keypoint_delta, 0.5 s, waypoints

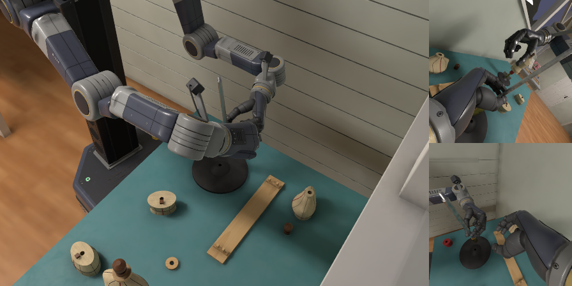R 49 725 618, -11 87 49, 98 0 21, 30, tips 15 24 124, 24 69 125, 6 69 125, -10 40 66, -21 39 59. L 37 796 721, -89 17 -43, -44 -3 90, 3, tips 15 -36 124, 24 -53 125, 5 -54 125, -10 -43 56, -22 -41 51. Base. Camera 989, 1 77 64, 100 -1 0

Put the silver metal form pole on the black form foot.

R499500500496500500505500502t500500500i500500500m500500500r500500499l501501499 L498536503494460507488459514t504483494i498509496m500507496r500500500l501501501 B500500500
